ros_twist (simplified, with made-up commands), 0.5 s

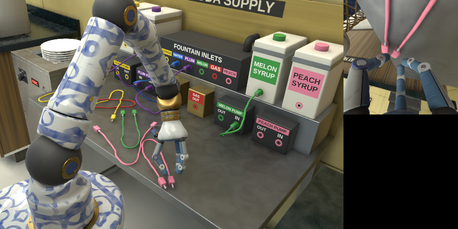R 399 -60 43, -28 -45 -85, 81 -59 4, 21, tips 0 -35 146, 8 5 147, -8 5 147. Base. Camera -177 -522 648, 66 57 -49, 67 -74 4

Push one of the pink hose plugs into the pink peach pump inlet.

twist: {linear: {x: 0.019, y: -0.015, z: -0.044}, angular: {x: 0.00, y: 0.01, z: 0.00}}
gripper: {position: 0.021}
thumb: {thumb_x: 0.000, thumb_y: 0.000, thumb_z: 0.000}
index: {index_x: 0.000, index_y: 0.000, index_z: 0.000}
middle: {middle_x: 0.000, middle_y: 0.000, middle_z: 0.000}
cmd_vel: {linear: {x: 0.000, y: 0.000}, angular: {z: 0.000}}
